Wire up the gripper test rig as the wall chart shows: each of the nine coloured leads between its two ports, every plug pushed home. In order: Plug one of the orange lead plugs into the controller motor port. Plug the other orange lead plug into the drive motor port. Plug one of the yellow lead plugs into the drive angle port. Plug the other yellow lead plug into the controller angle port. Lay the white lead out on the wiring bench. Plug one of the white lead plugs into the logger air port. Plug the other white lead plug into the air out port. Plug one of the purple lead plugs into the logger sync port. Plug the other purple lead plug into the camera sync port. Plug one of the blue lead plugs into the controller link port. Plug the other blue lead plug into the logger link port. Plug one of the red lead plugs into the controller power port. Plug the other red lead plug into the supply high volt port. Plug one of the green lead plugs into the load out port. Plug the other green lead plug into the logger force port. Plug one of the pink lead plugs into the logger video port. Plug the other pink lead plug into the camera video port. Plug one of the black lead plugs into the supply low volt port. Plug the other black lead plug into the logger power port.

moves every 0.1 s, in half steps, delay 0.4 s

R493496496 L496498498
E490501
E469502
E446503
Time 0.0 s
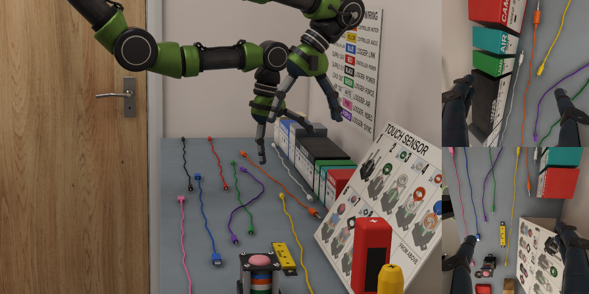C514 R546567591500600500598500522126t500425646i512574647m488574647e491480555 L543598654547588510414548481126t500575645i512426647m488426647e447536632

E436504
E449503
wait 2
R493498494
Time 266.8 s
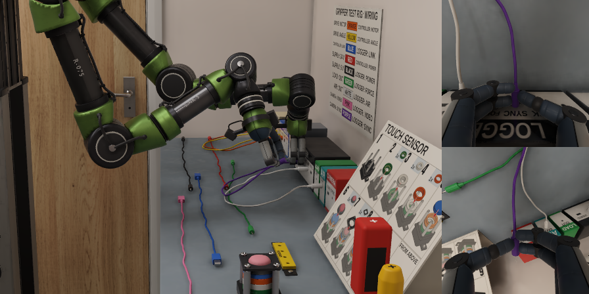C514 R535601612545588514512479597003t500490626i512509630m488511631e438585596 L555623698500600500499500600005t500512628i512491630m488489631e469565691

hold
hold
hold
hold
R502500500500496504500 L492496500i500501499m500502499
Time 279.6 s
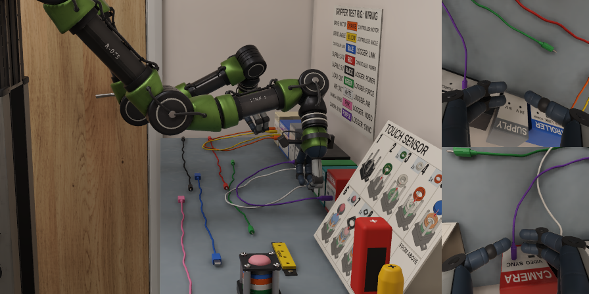C514 R552615614495599509483490598013t500485628i512515630m488515631e469568603 L528606726525597503463507592025t500521629i512480631m488480631e441583701

hold
hold
hold
hold
hold
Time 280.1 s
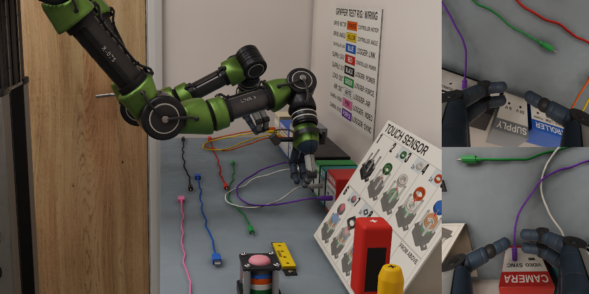C514 R550614614499600500483499598015t500484629i512515630m488515631e465570605 L528606726525597503463507592025t500521629i512480631m488480631e441583701

R498500498
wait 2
R496496498 L498496500
R496486498e500488500 L498486500e504488500
R498472498e502474500 L498472500e504474500
R498458500e502458500 L498458498e504458500
R498444500e504448500 L498444498e504448500
R498434500e504442502 L498434498e506442500
R498434498e504440500 L498434500e506442500
R498438498e502442500 L498438500e504442500
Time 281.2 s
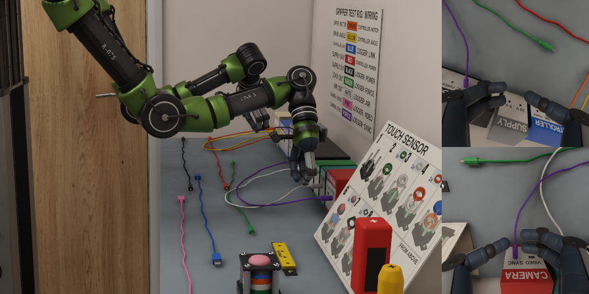C514 R550612613499600500483499598015t500484629i512515630m488515631e465569605 L528604726525597502463507592025t500521629i512480631m488480631e441581701

R498442498e502442500 L496442500e504442500
R498442500e502442500 L498442500e502442500
R498442500e502442500 L498442498e502442500
R496442500e502442500 L498442498e504442500
R496442498e502442500 L498442498e504442500
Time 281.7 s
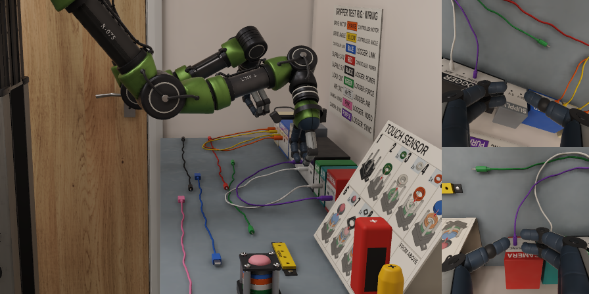C514 R550598613499600500483499598015t500484629i512515630m488515631e465556605 L528591726525597502463507592025t500521629i512480631m488480631e441568701

R498444498e502442500 L496442500e502442500
R498444498e502442500 L496444500e502442500
R498444500e502442500 L496444500e502442500
R498444500e502442500 L498444498e502442500
R498442500e502442500 L498442498e504442500
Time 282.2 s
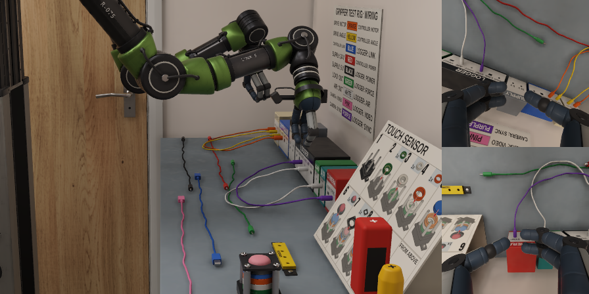C514 R549588613499600500483499598015t500484629i512515630m488515631e465548605 L528581726525597503463507592025t500521629i512480631m488480631e441560701

R498446498e502442500 L498446498e502444500
R498456498e500444500 L498456500e500444500
R498470498e500458500 L498470500e500458500
hold
hold
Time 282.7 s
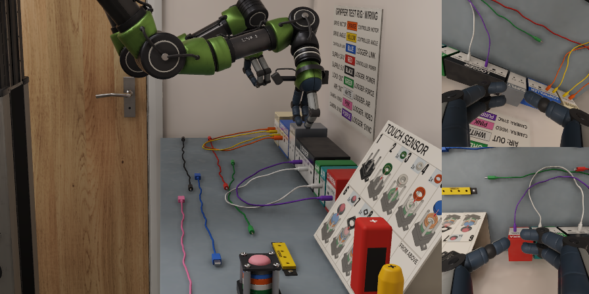C514 R550577613499600500483499598015t500484629i512515630m488515631e465536605 L528570726525597502463507592025t500521629i512480631m488480631e441548701

R498496500
hold
hold
hold
R491502490500506498500 L490502494498496496500
R481510477500514498500 L483512489496490492500
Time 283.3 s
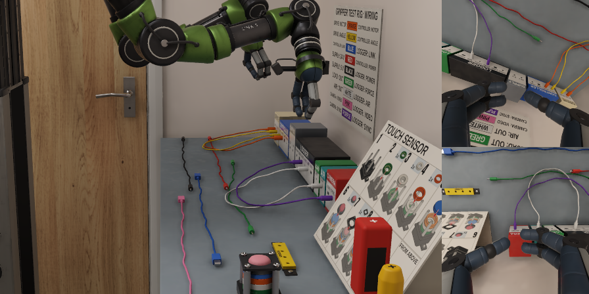C514 R550573613499600500483499598015t500484629i512515630m488515631e465529605 L528565726525597503462507592025t500521629i512480631m488480631e441541701

R466524456500528496500 L469528478495480484500
R451536438502540492500 L455542470491470478500
R438546421507552486500 L440558459485458473500
R428552408509560480500 L430568453481450473500
R423556402509564476500 L423576446475444475500
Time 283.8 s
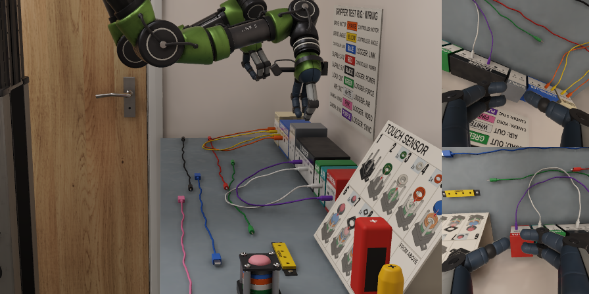C514 R548574611500600500489500599015t500484629i512515630m488515631e463531603 L527567725528596502459510590025t500521629i512480631m488480631e437543701

R421558398509566474500 L419582444473442479500
R419560396509568474500 L417586442469440482500
R419562396511570479500 L415588442467438486500
R417562394511572481500 L413592440464438494500
R417564394511572485500 L411592438464438500500
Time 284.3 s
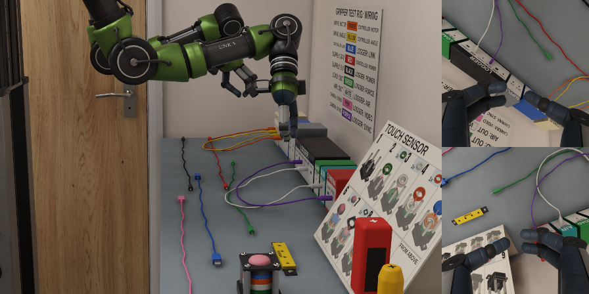C514 R536583596512599503523494597015t500484629i512515630m488515631e451538596 L516579717543590502438527573025t500521629i512480631m488480631e422547699

R415564394511572489500 L413592440464438508500
R417564394510572492500 L415588442465438514500
R417564394508572496500 L423580446469444519500
R419562394508572500500 L432570453473450521500
R425558400508568504500 L450552465479462517500
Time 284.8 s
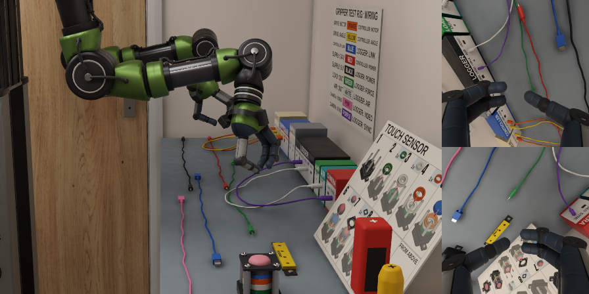C514 R521596575528596501564481574015t500484629i512515630m488515631e432545588 L499597705548588502417544533025t500521629i512480631m488480631e403548698

R430552410510560506500 L465536476485474513500
R447540431508548506500 L479520487492486510500
R460528452506534506500
R477516473502520504500
hold
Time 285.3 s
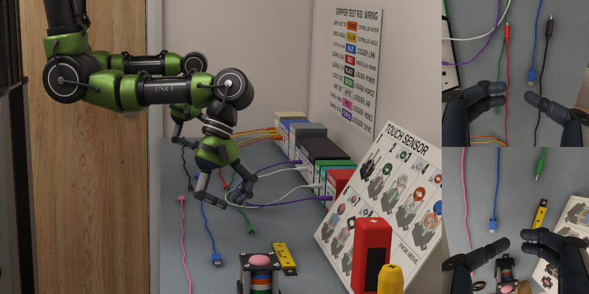C514 R504610552527596493592476530015t500484629i512515630m488515631e422547585 L485612695536593500407536492025t500521629i512480631m488480631e395547698

hold
hold
hold
R498498500
R498500500t500495500i500504500m500504500 L498502500
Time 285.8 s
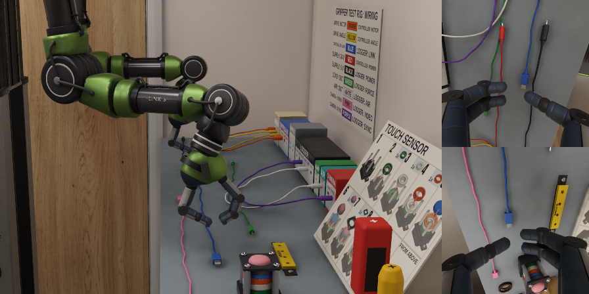C514 R499614546523597492596478515015t500484629i512515630m488515631e423547583 L484613694534594499406534489025t500521629i512480631m488480631e395547698

R498516504504502506500t500491500i500509500m500508500 L500518500500500506500
R500536510505504512500i500508500m500508500 L500542498501500514500
R501564514509506522500 L504570496501500526500
R503584516511506529500 L506590494502500538500
R501582514513506531500 L508586494502500542500
R502568510511504527500 L508568496502500542500
R500546506507502518500 L512542499500500532500
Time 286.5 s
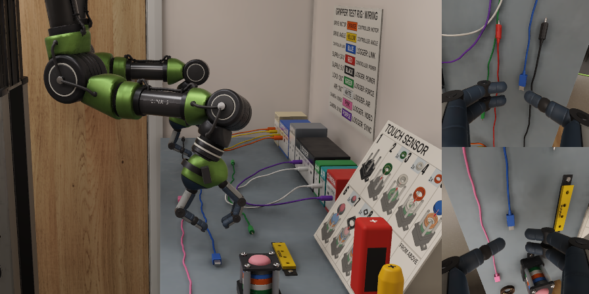C514 R499617546519598493597482514030t500476629i512523631m488522631e424547583 L484617694530595499405530489025t500521629i512480631m488480631e397547698

R496528504 L514522501499500522500
R494512502502500504500 L512510503499500512500
R496504502
hold
L496500502
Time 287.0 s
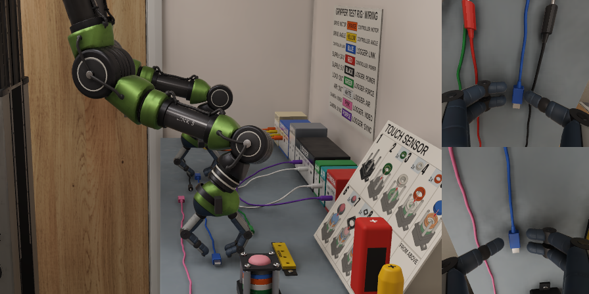C514 R499632548501600499599499510032t500475629i512524631m488524631e440543577 L486632693503600500401503490025t500521629i512480631m488480631e420547697

hold
hold
hold
hold
hold
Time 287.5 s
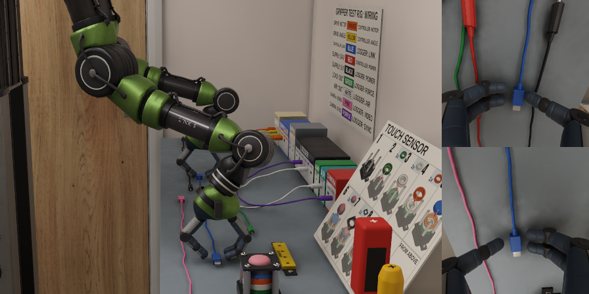C514 R499633549500600500599500510032t500475629i512524631m488524631e442542577 L487633693501600500401501490025t500521629i512480631m488480631e423546697

hold
R498498502
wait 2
R498510502 L496512502500502500500
R498520502 L496522500500504500500
R498520502 L496522500
hold
Lt500501502
Rt500499502
